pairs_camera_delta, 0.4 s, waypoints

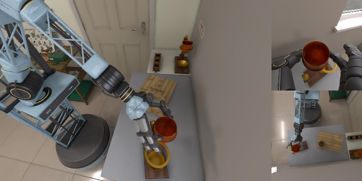R 109 143 495, 74 66 12, -53 68 -50, 74, tips 0 -53 176, 30 95 176, 0 45 178, -30 94 176. Base. Camera 846, -9 -64 -76

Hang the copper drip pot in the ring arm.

position x=-29 y=+77 z=-17 rotation rx=+1.4 ry=+5.3 rz=+6.0 grip=-15 thumb thumb_x=+0 thumb_y=+10 thumb_z=-1 index index_x=+0 index_y=+0 index_z=+0 middle middle_x=+0 middle_y=-17 middle_z=-3 ring ring_x=+0 ring_y=+0 ring_z=+0
